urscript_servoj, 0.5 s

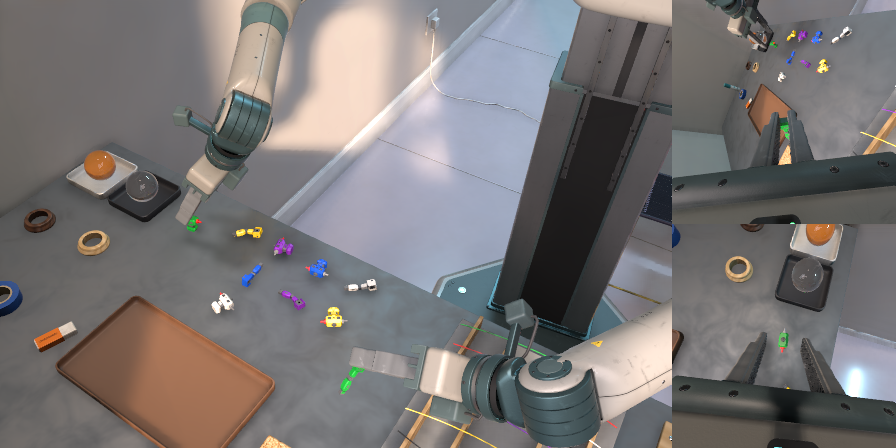R joints -8 55 -15 104 22 -90 -67, 386 -631 795, 0 -50 -87, -100 0 0, 54. L joints 44 0 -51 54 -89 64 -133, 611 -204 886, -18 -84 -50, -50 52 -70, 13. Torso joints 844. Camera 1048 -44 1583, -65 -30 -70, -42 91 0
servoj([-0.1329, 0.9683, -0.2594, 1.8086, 0.3871, -1.5685, -1.1741]) # right
rq_move(148) # right
servoj([0.7764, 0.0001, -0.8967, 0.9434, -1.5457, 1.1257, -2.3151]) # left
rq_move(229) # left
set_torso([0.844])

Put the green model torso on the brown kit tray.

servoj([-0.1277, 0.9458, -0.2882, 1.7321, 0.3610, -1.4909, -1.1983]) # right
rq_move(200) # right
rq_move(255) # left
